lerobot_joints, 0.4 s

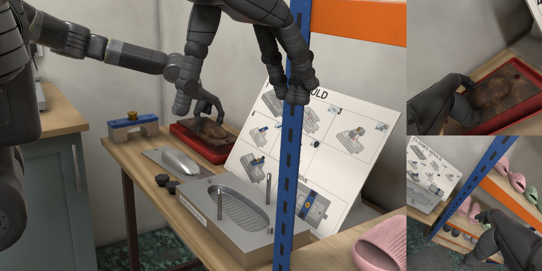R joints 102 109 -62 137 -82 87 -150, 252 -389 407, 0 0 -100, 100 0 0, 96, tips 15 -12 123, 21 106 124, 4 106 125, -13 107 122, -28 104 102. L joints 57 54 -74 74 52 -42 38, 572 398 64, 0 -1 -100, -99 -11 0, 49, tips 15 -16 125, 24 -79 125, 7 -80 125, -10 -42 56, -22 -42 51. Torso joints 378. Base. Camera 62 -744 524, 37 85 -37, 92 -40 -1
{"right_j1.pos": 101.7, "right_j2.pos": 108.9, "right_j3.pos": -62.0, "right_j4.pos": 137.3, "right_j5.pos": -82.0, "right_j6.pos": 86.7, "right_j7.pos": -149.8, "right_grip.pos": 100, "right_thumb_x.pos": 14.9, "right_thumb_y.pos": -12.0, "right_thumb_z.pos": 123.1, "right_index_x.pos": 21.1, "right_index_y.pos": 105.6, "right_index_z.pos": 124.2, "right_middle_x.pos": 3.9, "right_middle_y.pos": 106.3, "right_middle_z.pos": 125.3, "right_ring_x.pos": -12.5, "right_ring_y.pos": 106.7, "right_ring_z.pos": 121.6, "right_little_x.pos": -28.1, "right_little_y.pos": 104.4, "right_little_z.pos": 102.2, "left_j1.pos": 56.7, "left_j2.pos": 54.1, "left_j3.pos": -73.7, "left_j4.pos": 73.7, "left_j5.pos": 52.4, "left_j6.pos": -41.9, "left_j7.pos": 38.1, "left_grip.pos": 51, "left_thumb_x.pos": 15.4, "left_thumb_y.pos": -15.6, "left_thumb_z.pos": 124.6, "left_index_x.pos": 24.3, "left_index_y.pos": -79.4, "left_index_z.pos": 125.4, "left_middle_x.pos": 7.3, "left_middle_y.pos": -79.7, "left_middle_z.pos": 125.3, "left_ring_x.pos": -9.9, "left_ring_y.pos": -42.3, "left_ring_z.pos": 56.1, "left_little_x.pos": -21.8, "left_little_y.pos": -41.5, "left_little_z.pos": 50.8, "t1.pos": 378.0, "forward.pos": 0.0, "left.pos": 0.0, "turn_left.pos": 0.0}

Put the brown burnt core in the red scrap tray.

{"right_j1.pos": 101.8, "right_j2.pos": 109.0, "right_j3.pos": -62.1, "right_j4.pos": 137.3, "right_j5.pos": -81.9, "right_j6.pos": 86.6, "right_j7.pos": -149.9, "right_grip.pos": 100, "right_thumb_x.pos": 14.9, "right_thumb_y.pos": -12.0, "right_thumb_z.pos": 123.1, "right_index_x.pos": 21.1, "right_index_y.pos": 105.6, "right_index_z.pos": 124.3, "right_middle_x.pos": 3.9, "right_middle_y.pos": 106.3, "right_middle_z.pos": 125.3, "right_ring_x.pos": -12.6, "right_ring_y.pos": 106.7, "right_ring_z.pos": 121.6, "right_little_x.pos": -28.2, "right_little_y.pos": 104.3, "right_little_z.pos": 102.2, "left_j1.pos": 55.0, "left_j2.pos": 51.5, "left_j3.pos": -74.1, "left_j4.pos": 71.2, "left_j5.pos": 48.8, "left_j6.pos": -41.0, "left_j7.pos": 39.8, "left_grip.pos": 35, "left_thumb_x.pos": 21.5, "left_thumb_y.pos": -64.6, "left_thumb_z.pos": 104.6, "left_index_x.pos": 21.6, "left_index_y.pos": -52.0, "left_index_z.pos": 118.5, "left_middle_x.pos": 5.9, "left_middle_y.pos": -54.1, "left_middle_z.pos": 117.0, "left_ring_x.pos": -10.0, "left_ring_y.pos": -42.9, "left_ring_z.pos": 56.0, "left_little_x.pos": -21.1, "left_little_y.pos": -40.7, "left_little_z.pos": 51.4, "t1.pos": 378.1, "forward.pos": -0.2, "left.pos": 0.0, "turn_left.pos": 0.0}
